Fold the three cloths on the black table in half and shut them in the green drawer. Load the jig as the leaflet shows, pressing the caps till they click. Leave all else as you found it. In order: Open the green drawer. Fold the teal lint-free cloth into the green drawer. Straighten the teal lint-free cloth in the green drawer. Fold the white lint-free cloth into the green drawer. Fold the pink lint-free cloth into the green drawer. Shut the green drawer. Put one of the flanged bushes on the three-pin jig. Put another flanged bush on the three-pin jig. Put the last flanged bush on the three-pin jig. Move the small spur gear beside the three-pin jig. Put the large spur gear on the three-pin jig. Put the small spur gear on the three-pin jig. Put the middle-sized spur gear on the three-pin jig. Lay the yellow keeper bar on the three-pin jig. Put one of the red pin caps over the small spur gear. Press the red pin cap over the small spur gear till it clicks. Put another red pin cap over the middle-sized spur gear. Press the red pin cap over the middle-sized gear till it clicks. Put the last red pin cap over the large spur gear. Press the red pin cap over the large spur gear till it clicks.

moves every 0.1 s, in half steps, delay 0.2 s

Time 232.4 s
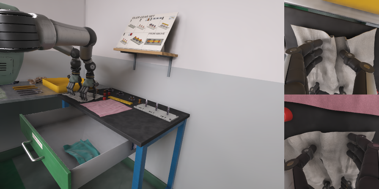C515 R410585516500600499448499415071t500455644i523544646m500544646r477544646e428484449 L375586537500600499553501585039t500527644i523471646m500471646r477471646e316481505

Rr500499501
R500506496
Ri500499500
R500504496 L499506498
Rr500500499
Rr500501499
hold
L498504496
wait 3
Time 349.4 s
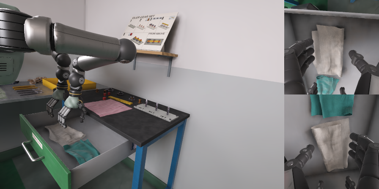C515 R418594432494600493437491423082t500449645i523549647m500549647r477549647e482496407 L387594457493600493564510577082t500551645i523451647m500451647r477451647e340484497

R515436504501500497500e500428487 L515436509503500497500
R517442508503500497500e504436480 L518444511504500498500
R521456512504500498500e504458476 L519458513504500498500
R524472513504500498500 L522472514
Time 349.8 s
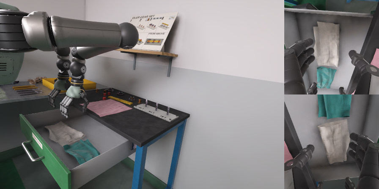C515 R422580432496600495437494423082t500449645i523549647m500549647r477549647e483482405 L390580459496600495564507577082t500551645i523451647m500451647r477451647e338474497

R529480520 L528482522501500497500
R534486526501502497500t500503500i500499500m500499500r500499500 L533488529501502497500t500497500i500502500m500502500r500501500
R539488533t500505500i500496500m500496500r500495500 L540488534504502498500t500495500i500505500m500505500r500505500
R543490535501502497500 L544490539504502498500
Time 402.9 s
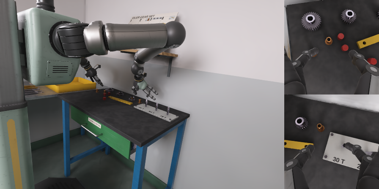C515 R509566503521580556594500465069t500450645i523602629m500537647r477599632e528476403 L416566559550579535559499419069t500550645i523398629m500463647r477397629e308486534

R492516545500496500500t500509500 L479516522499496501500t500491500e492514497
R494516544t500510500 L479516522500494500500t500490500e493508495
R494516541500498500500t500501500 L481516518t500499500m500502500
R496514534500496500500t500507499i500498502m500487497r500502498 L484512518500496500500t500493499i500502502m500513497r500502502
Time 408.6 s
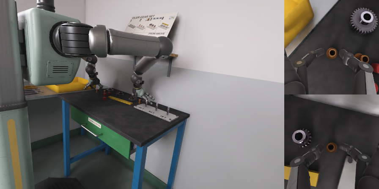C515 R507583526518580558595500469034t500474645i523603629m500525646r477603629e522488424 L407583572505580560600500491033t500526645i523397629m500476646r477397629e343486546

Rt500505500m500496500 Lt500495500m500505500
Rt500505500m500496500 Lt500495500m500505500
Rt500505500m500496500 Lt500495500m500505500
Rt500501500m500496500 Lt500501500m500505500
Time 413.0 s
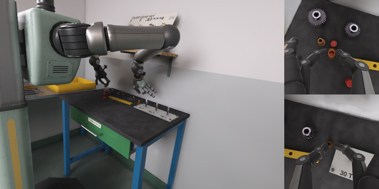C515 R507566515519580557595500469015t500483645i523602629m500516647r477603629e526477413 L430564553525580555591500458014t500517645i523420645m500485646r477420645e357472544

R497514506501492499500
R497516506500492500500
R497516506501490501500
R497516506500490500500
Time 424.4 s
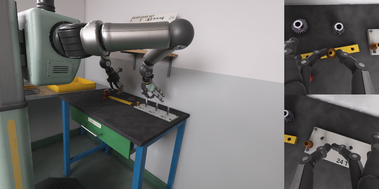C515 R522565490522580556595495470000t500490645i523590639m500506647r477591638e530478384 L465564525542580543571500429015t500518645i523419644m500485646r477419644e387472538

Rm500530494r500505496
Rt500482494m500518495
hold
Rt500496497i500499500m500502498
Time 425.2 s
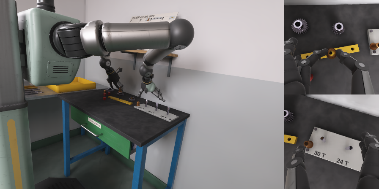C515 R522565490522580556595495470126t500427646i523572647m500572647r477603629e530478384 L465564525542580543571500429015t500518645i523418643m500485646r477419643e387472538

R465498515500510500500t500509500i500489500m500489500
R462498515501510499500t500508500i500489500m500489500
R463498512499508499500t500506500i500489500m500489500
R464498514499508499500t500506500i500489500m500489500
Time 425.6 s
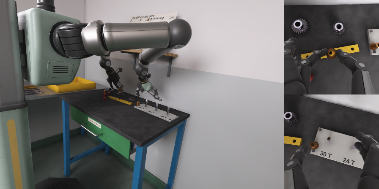C515 R516565493525580555593496465106t500437645i523560647m500560647r477603629e530476391 L465564525542580543571500429015t500518645i523418643m500485646r477419643e387472538

R471498513500508500500t500506500i500488500m500489500
R477500507t500507499i500488500m500489500
R487498504500502500500t500509499i500488500m500488500
R494498500t500509500i500488500m500488500 L499498499
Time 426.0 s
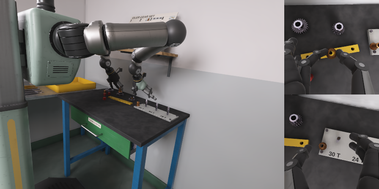C515 R509565496528580553591495459086t500444646i523546647m500547647r477603629e528475402 L465564525542580543571500429015t500518645i523418643m500485646r477419643e387472538

Rt500510500i500488500m500488500
Rt500510500i500494500m500489500
Rt500510500i500495500m500495500
Rt500510500i500496500m500495500
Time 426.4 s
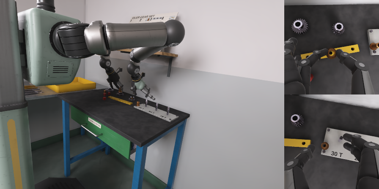C515 R508565496529580553591495458064t500453645i523533647m500534647r477603629e528474404 L465564525542580543571500429015t500518645i523418643m500485646r477419643e387472538

Rt500511500
Rt500511500
Rt500503499i500496499m500496499r500499501
Rt500506498i500494498m500494498r500497502
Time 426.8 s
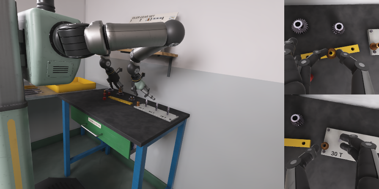C515 R508565496529580553591495458048t500462645i523528647m500528647r477603629e528474404 L465564525542580543571500429015t500518645i523418643m500485646r477419643e387472538

Rt500501500i500501501m500499500
Rt500487504i500521504m500515504r500499501
Rt500470505i500556498m500534505r500502498
Rt500458500i500568487m500540501r500503498
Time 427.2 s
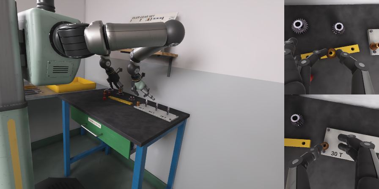C515 R508565496529580553591495458035t500470644i523523646m500522646r477600631e528474404 L465564525542580543571500429015t500518645i523418643m500485646r477419643e387472538

Rm500537497
Ri500526487r500503497
Ri500512491m500512497r500502498
Rt500495498i500509492
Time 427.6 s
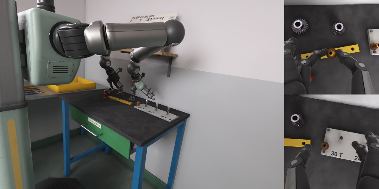C515 R508565496529580553591495458109t500436648i523588640m500562650r477601631e528474404 L465564525542580543571500429015t500518645i523418643m500485646r477419643e387472538

Rt500496499r500502498
Rt500504499m500498499r500502498
Rt500509500m500495500
Rt500511500m500492500
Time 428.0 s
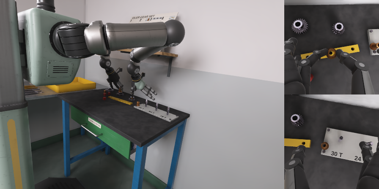C515 R508565496529580553591495458126t500427645i523600631m500573647r477601631e528474404 L465564525542580543571500429015t500518645i523418643m500485646r477419643e387472538

Rt500510499m500490500
Rt500508499m500489499
Rt500506499m500489499
Rt500505500m500490500
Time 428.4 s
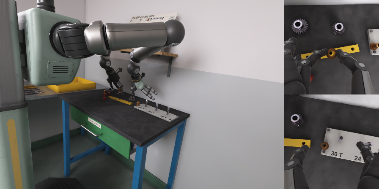C515 R508565496529580553591495458111t500437646i523602629m500565647r477600632e528474404 L465564525542580543571500429015t500518645i523418643m500485646r477419643e387472538

Rt500505500m500490500
Rt500506500m500489500
Rt500507500m500488500
Rt500508500m500488500
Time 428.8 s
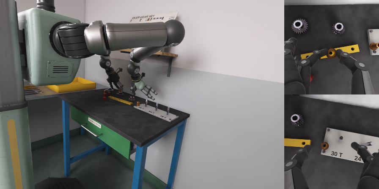C515 R508565496529580553591495458092t500443645i523602629m500552647r477600632e528474404 L465564525542580543571500429015t500518645i523418643m500485646r477419643e387472538

Rt500508500m500488500
Rt500508500m500488500
Rt500509500m500489500
Rt500509500m500495500
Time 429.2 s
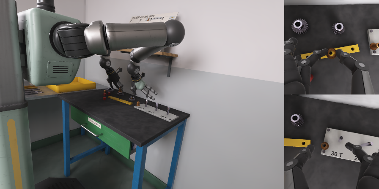C515 R508565496529580553591495458071t500450645i523602629m500538646r477600632e528474404 L465564525542580543571500429015t500518645i523418643m500485646r477419643e387472538

Rt500509500m500495500
Rt500509500
Rt500510500
Rt500502499m500497499 Lm500508497
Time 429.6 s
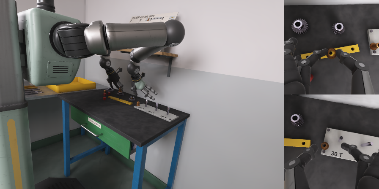C515 R508565496529580553591495458053t500459645i523602629m500530647r477600632e528474404 L465564525542580543571500429015t500518645i523418643m500485646r477419643e387472538

Rt500510498i500499501m500484496r500501499
Rt500502500i500501500m500500501r500503498
Rt500505500m500503501
hold
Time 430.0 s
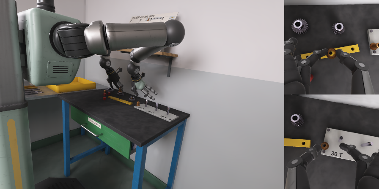C515 R508565496529580553591495458040t500467645i523602629m500524646r477600632e528474404 L465564525542580543571500429015t500518645i523418643m500485646r477419643e387472538

Ri500499501
hold
hold
R494500503
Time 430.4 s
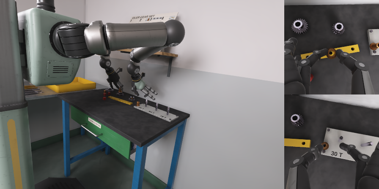C515 R508565496529580553591495458038t500471645i523603629m500526647r477602629e528474404 L465564525542580543571500429015t500518645i523418643m500485646r477419643e387472538

R490504507499502499500
R487508509
R482510513501504499500
R482514513500504497500
R484518512499504499500
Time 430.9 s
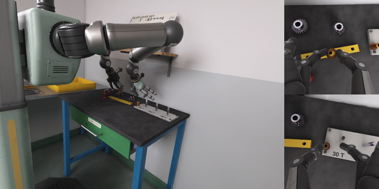C515 R506566498530580552590494457038t500471645i523603629m500527647r477602629e527475408 L465564525542580543571500429015t500518645i523418643m500485646r477419643e387472538

R487522509499504499500e488506535
R490522507499504499500
R494522505500506500500
R498524504500506500500
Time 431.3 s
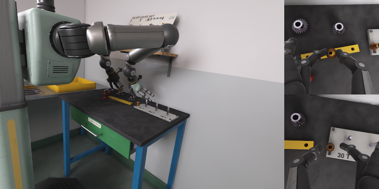C515 R503571501532580551589493455038t500471645i523603629m500527647r477602629e524476415 L465564526542580543571500429015t500518645i523418643m500485646r477419643e387472538

R499526501500504500500
R500526500501504499500
R499524499
R497520497
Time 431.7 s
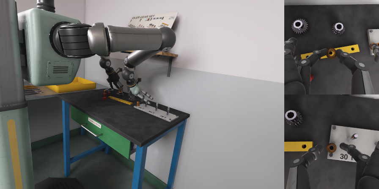C515 R503576502534580549587493451038t500471645i523603629m500527647r477602629e523479420 L465564526542580543571500429015t500518645i523418643m500485646r477419643e386472538

R499514499
R499510499
hold
hold
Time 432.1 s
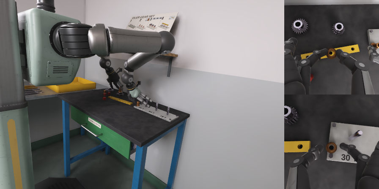C515 R503581502535579549586493450038t500471645i523603629m500527647r477602629e523482421 L465564526542580543571500429015t500518645i523418643m500485646r477419643e386472538

R497498500
hold
R499498499
hold
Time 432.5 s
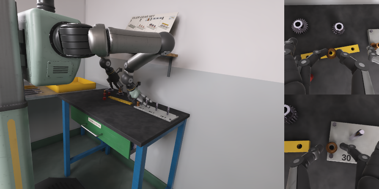C515 R503582502535579550587493450038t500471645i523603629m500527647r477602629e523483421 L465564525542580543571500429015t500518645i523418643m500485646r477419643e386472538

Rt500503500m500497500
Rt500504500m500495500
Rt500504500
Rt500504500m500495500
Rt500504500m500495500
Rt500504500m500495500
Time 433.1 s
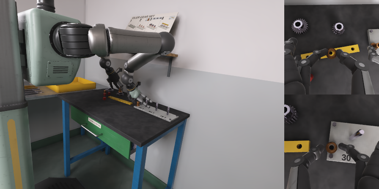C515 R503582502535579550587493450031t500474645i523603629m500523647r477602629e523483421 L465564525542580543571500429015t500518645i523418643m500485646r477419643e386472538

Rt500504500m500495500
Rt500504500m500495500
Rt500504500m500495500
Rt500504500m500495500
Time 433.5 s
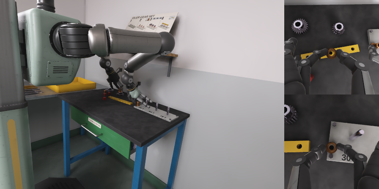C515 R503582502535579550586493450022t500478645i523603629m500518647r477602629e523483421 L465564525542580543571500429015t500518645i523418643m500485646r477419643e386472538

Rt500501500m500498499
Rt500503499i500499501m500494497r500498502
Rt500505498i500495504m500490496r500494505
Rt500506498i500492506
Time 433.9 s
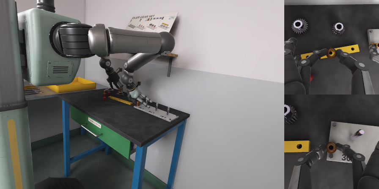C515 R503582502535579550586493450017t500481645i523603629m500515647r477602629e523483421 L465564525542580543571500429015t500518645i523418643m500485646r477419643e386472538

Rr500494505
Rt500506498i500494505r500494505
Ri500493504r500493505
Ri500493504r500493505
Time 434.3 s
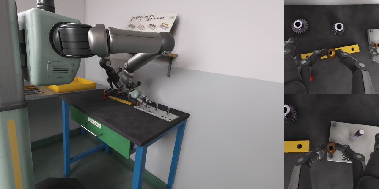C515 R503582502535579550586493450015t500481645i523595635m500514646r477596634e523483421 L465564526542580543571500429015t500518645i523418643m500485646r477419643e386472538

Ri500493504r500493504 Lm500507498
Ri500493504r500493504
hold
Ri500493504r500494503
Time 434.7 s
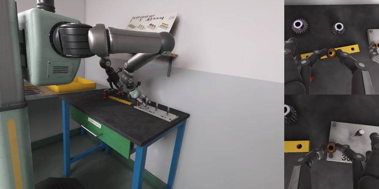C515 R503582502535579550587493450015t500481645i523587640m500514646r477588640e523483421 L465564526542580543571500429015t500518645i523418643m500485646r477419643e386472538

Ri500493503r500494503
hold
Rr500496502
hold
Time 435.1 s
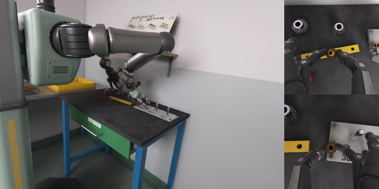C515 R503582502535579550587493450015t500481645i523579644m500514646r477581644e523483421 L465564525542580543571500429015t500518645i523418643m500485647r477419643e386472538

hold
R499496499
R499492499
R497490500
R497492500
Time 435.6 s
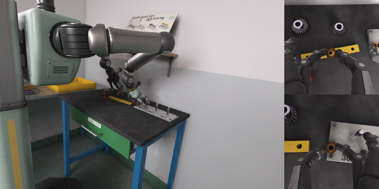C515 R503582502535579550586493450015t500481645i523577645m500514646r477579645e523483421 L465564526542580543571500429015t500518645i523418643m500485647r477419643e386472538

hold
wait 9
R499496499
hold
hold
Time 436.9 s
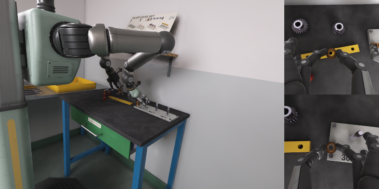C515 R503581502535579550586493450015t500481645i523577645m500514646r477579645e523482421 L465564526542580543571500429015t500518645i523418643m500485647r477419643e386472538

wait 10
R497498497500502500500
R499496496500504500500
R500492492500506500500
R502490490500506500500
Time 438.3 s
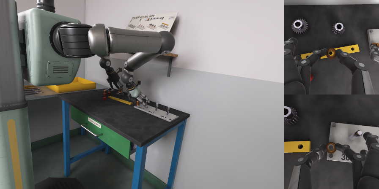C515 R503581502535579549586493450015t500481645i523577645m500514646r477579645e523482421 L465564525542580543571500429015t500518645i523418643m500485647r477419643e386472538

R503490489500508500500
R503492486500510500500
R505492485500510500500
R506492486500510500500
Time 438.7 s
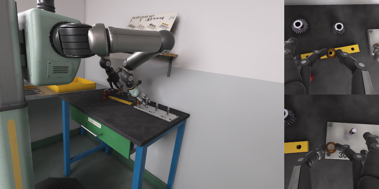C515 R504579499538580547583493445015t500481645i523577645m500514646r477578645e523481422 L465564525542580543571500429015t500518645i523418643m500485647r477419643e386472538

R509494486500510500500
R511496485500508500500
R512496484
R514496482500504500500
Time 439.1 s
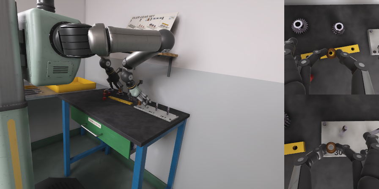C515 R506578496541580544579493439015t500481645i523577645m500514646r477578645e523480422 L465564526542580543571500429015t500518645i523418643m500485647r477419643e386472538

R515496481
R518498481500504500500
R519498482
R521498481500504500500
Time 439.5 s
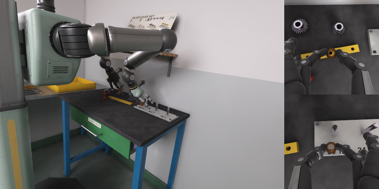C515 R510578493542580543577493437015t500481645i523577645m500514646r477578645e524480418 L465564525542580543571500429015t500518645i523418643m500485647r477419643e386472538

R521498478
R521498478500502500500e508494473 L499498499
R521496478500504500500t500507498m500492498r500499500e507494478 L502498496
R521496481 L507498493500502500500
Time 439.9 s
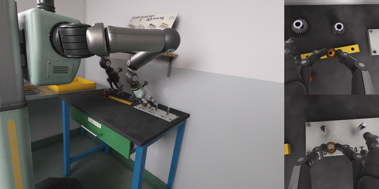C515 R515578488543580542576493435015t500481645i523577645m500514646r477578645e526480412 L465564526542580543571500429015t500518645i523418643m500485647r477419643e386472538

R522498480500504500500 L516500488
R522498480 L522500483500504500500
R521496481 L526498481500506500500
R519496482 L528498480
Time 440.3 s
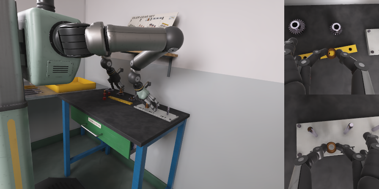C515 R520578484544580541574493433015t500482645i523577645m500515647r477577645e528480406 L468564524543580542570500428015t500518645i523418643m500485647r477419643e389472537

R519496482 L528498480500504500500
R519496480 L528500480500506500500
R519496480500498500500 L528500480501506499500
R521498481 L529500479500506497500
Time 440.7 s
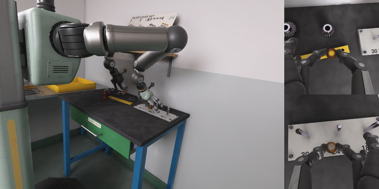C515 R525577480544580541574494433015t500482645i523577645m500515647r477577645e530480398 L475564520544580540567501426015t500518645i523418643m500485647r477419643e394473534

R521496481 L529498479499504499500
R519496482500498500500e503518456 L528498480500504500500
R519496482e502520455 L528498480500506500500
R519496480e500512462 L528498480500506500500
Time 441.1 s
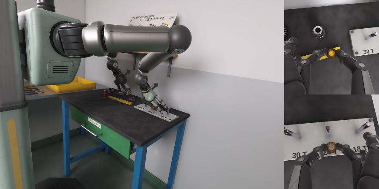C515 R530577476544580541575494434015t500482645i523577645m500515647r477577645e531481390 L482565515546580538564500423015t500518645i523418643m500485647r477419643e399474532

R519492482500498497500 L529498482500504500500
R518494484 L528500480500504500500
R521494484500498500500 L528500480499506499500
R521494484500498500500 L528498480499506499500
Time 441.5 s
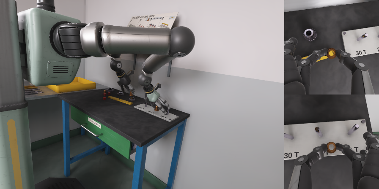C515 R535577472543580542576493435015t500482645i523577645m500515647r477577645e531484381 L489565511547580537561501421015t500518645i523418643m500485647r477419643e404475528

R518494487m500490496 L528498480501506499500
R518494487500498500500 L528498480501504499500
R519492488500496500500 L529498482500504500500
R516488491501496499500 L528498480500506500500
